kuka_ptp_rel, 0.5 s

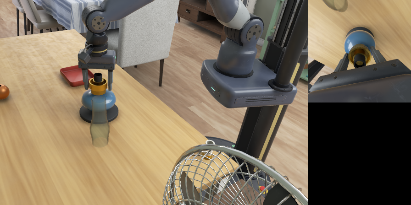R joints -11 54 63 0 64 112, 613 109 872, -1 0 -100, 98 -19 -1, 66. Torso joints 480. Base. Camera 647 926 1346, -23 -81 -55, -97 22 8

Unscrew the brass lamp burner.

PTP_REL {A1 0.09, A2 0.06, A3 -0.15, A4 0.18, A5 0.16, A6 22.80}
GRIP(51.4)
